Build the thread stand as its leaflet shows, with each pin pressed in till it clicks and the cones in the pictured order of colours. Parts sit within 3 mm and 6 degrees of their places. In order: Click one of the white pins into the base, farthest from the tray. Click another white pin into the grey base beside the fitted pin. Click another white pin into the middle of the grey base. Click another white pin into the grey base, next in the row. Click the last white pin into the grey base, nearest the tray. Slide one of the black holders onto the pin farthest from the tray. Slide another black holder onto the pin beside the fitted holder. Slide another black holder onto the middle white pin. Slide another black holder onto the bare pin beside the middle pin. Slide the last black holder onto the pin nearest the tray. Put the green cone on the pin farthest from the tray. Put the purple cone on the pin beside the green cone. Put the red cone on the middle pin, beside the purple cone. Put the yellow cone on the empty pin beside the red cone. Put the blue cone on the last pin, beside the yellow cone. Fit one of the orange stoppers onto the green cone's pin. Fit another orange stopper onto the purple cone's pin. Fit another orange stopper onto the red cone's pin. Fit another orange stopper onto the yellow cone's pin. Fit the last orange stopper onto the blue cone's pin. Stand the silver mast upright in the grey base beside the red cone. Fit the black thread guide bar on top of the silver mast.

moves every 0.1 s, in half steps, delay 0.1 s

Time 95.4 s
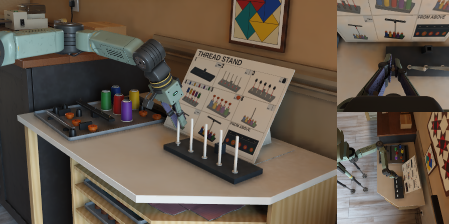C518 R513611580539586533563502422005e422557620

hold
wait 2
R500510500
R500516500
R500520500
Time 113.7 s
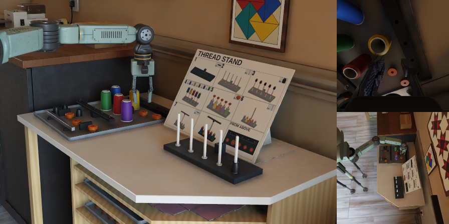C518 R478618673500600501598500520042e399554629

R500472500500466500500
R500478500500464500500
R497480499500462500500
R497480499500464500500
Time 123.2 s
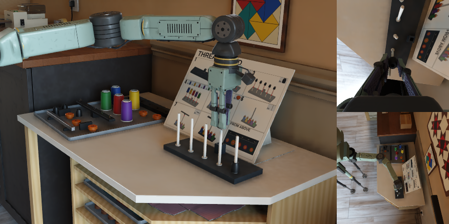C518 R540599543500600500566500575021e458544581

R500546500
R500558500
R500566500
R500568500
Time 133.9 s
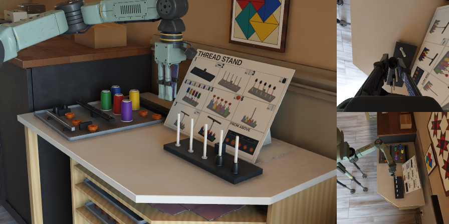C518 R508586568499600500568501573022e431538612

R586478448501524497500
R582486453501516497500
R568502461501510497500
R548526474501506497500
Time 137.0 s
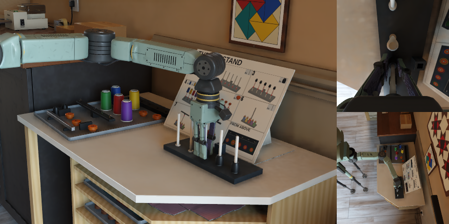C518 R530625555500600500578500562022e450558596

hold
hold
R500500500500500500520
hold
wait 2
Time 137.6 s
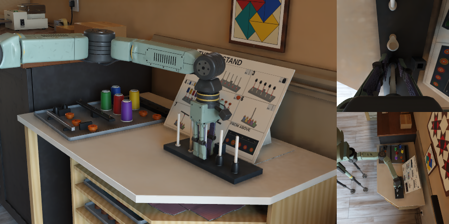C518 R530625555500600500578500562033e450558596

hold
hold
R500488500
R500466500
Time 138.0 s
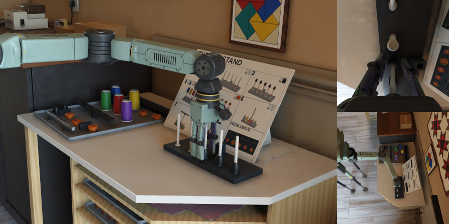C518 R530625555500600500578500562042e450558596

R497438503500502500500
R493416508500504500500
R484408514498506501500
R474408525500508500500
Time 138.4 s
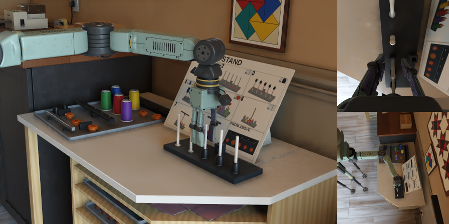C518 R529610556500600500580500560042e448549598

R462418537500510500500
R449434547501514502500
R437458559499516503500
R429480567499518503500
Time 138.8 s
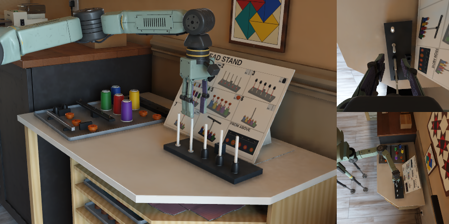C518 R519593565500600500585499553042e437542608

R424494571500520500500
R423506572500520500500e421512557
R424514571499520503500e422518550
R424514571499520503500e417518546
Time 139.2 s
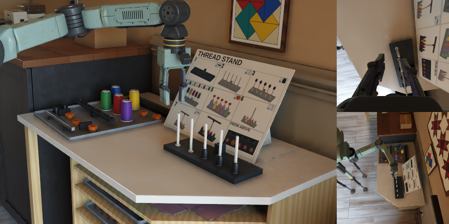C518 R502593580501600500592499539042e419543621

R423514572499520503500
R421516573501520502500
R424514569501520502500
R424514571501522502500
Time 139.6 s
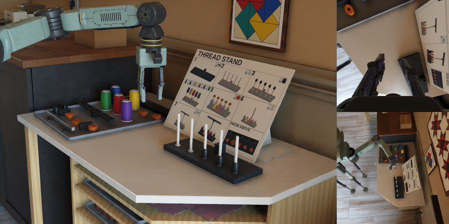C518 R485595596501600500597499525042e399547629

R423514574499522503500
R423514572499520503500
R422514570500520500500
R423514572500520500500
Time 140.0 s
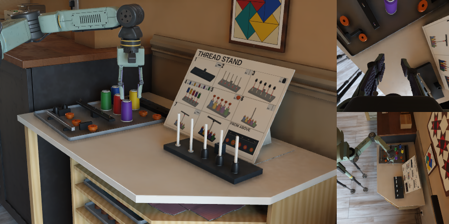C518 R468598611500600500600500509042e378550631

R423512572501520502500
R426512570501520502500
R424514571501520502500
R424514569500520500500e425520485
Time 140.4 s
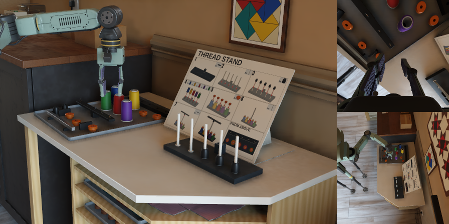C518 R451601627500600500600500493042e359553630

R424512571500520500500e431518483
R424512571501520502500e435512481
R423514572501520502500e440512479
R424514569501518502500
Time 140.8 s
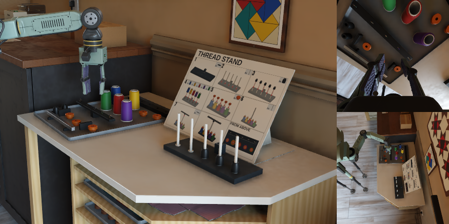C518 R434604643500600500597500477042e345557625

R423514572501518502500
R424514569500516500500
R426516570500512500500
R429520567503508501500
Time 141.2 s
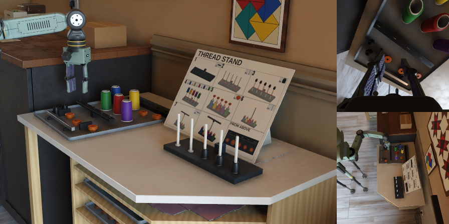C518 R417607658500600499594500465042e334558621

R438530558503506501500
R456540539
R474544525
R489538509
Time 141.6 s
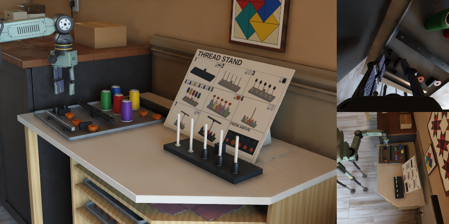C518 R405615669500600500592500462042e330561618

R498524501
R502510499
hold
hold
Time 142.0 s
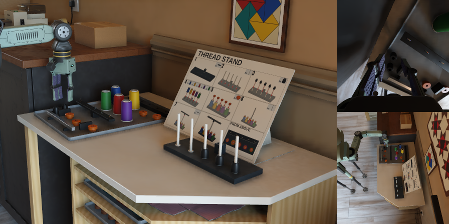C518 R404619670500600500592500462042e330563618

R500500500
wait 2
R501512502500502500494
R502522504
R503526501
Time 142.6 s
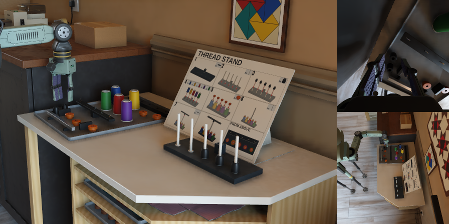C518 R404621670500600500592500461039e331564618

R502526499e501524497
R500526500e501522497
R500522500
R500512500
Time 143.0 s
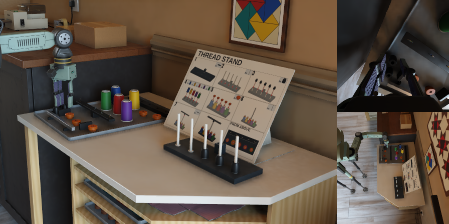C518 R404627670500600500592500461036e331568618

hold
hold
R500500500
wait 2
R500500500500500500464
hold
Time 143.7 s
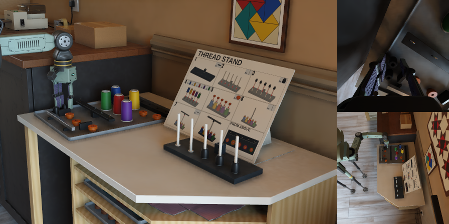C518 R405628670500600500592500461036e331568618

hold
hold
hold
hold
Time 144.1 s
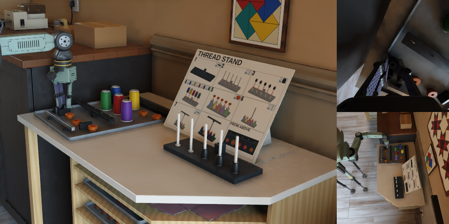C518 R405628670500600500592500461022e331568618

hold
hold
R502488499
R507464497
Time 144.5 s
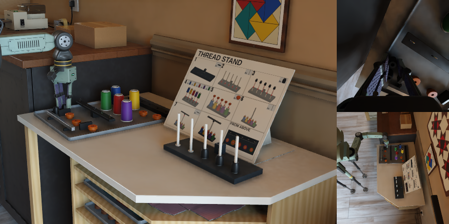C518 R405627670500600500592500461022e331567618

R527448486
R554446469
R577452457498502501500
R590464451498506501500
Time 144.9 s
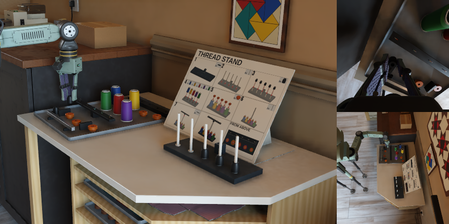C518 R416615664500600500592500461022e336562621

R594470449500506500500
R593474448499506498500
R589474445499508498500e565492523
R592472441499508498500e569494522
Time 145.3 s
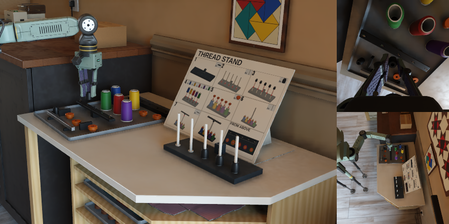C518 R436609653500600500590500456022e350558627

R587472439500508500500
R583472436500508500500
R584472434499508498500
R584472432499508498500
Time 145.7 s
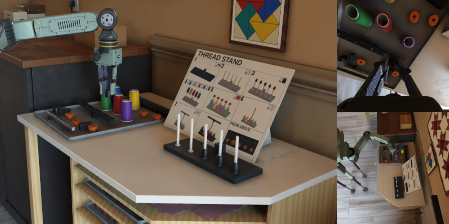C518 R455603639500600500587500450022e366555631

R580474429500508500500
R575474427500508500500
R573472424499508498500e577472496
R572472422499508498500e575456491
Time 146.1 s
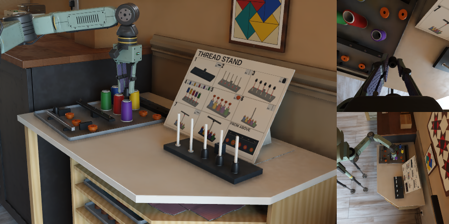C518 R472597623500600500584500445022e384549631

R572472420500508500500e579462486
R572472420500506500500e584476482
R570474421499506498500e580478478
R569474423499508498500e580482473
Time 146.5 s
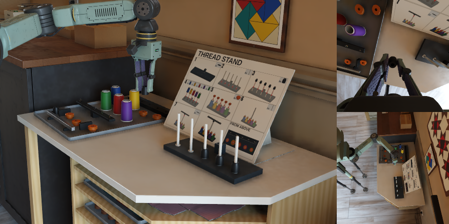C518 R488591605499600501581501441022e402542627

R570472421499508498500
R570472421499508498500
R571474418500508500500
R570474421500506500500
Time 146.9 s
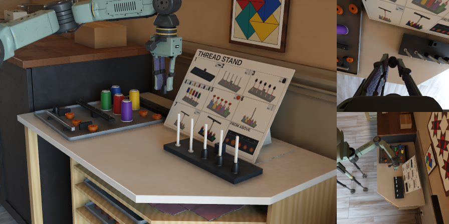C518 R504585587499600500577501436022e421538619

R570476421499506498500
R566484427
R557500437
R541524455
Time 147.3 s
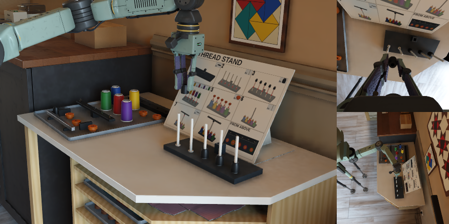C518 R518581571499600500575500434022e437536607

R522538475
R509540491
R502528499500502500500
hold
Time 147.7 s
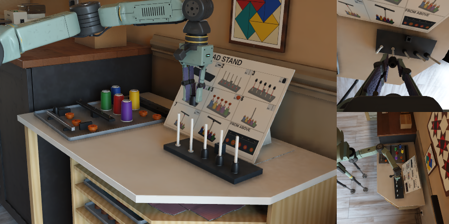C518 R522589568500600500575500434022e440540605

R498502501
hold
hold
hold
R498516496
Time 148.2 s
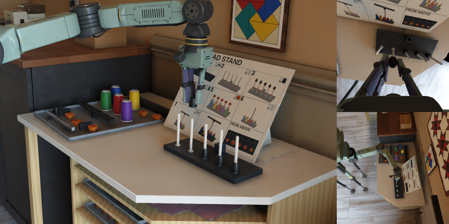C518 R521589568500600500575500433022e440540605

R498534495
R498538495
R498532496
R497528499
